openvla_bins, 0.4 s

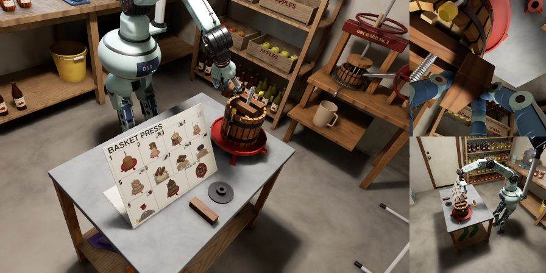R 87 -201 1142, 17 44 88, -79 -48 39, 19, tips 0 -38 147, 5 5 146, -6 5 146. Base. Camera 1634, 15 -74 -66

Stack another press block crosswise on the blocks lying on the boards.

160 134 150 126 135 135 7 128 128 128 128 128 128 128 128 128 128 128 128
